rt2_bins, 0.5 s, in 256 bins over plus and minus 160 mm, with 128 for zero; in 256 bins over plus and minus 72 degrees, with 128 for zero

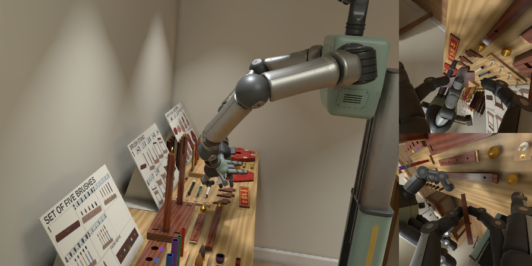R 464 -14 157, -19 69 -70, -14 -73 -67, 1, tips 0 -10 143, 23 86 142, 0 9 146, -23 86 142. L 470 18 156, -18 -69 -70, 84 27 -48, 53, tips 0 36 132, 23 -103 129, 0 -34 133, -23 -100 131. Base. Camera 344 1559 743, 14 -96 -25, -98 -17 9

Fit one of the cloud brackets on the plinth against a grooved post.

0 142 132 174 119 138 97 255 128 128 128 128 128 128 128 128 128 128 128 128 136 208 164 155 114 124 148 128 128 128 128 128 128 128 128 128 128 128 129 128 128 128
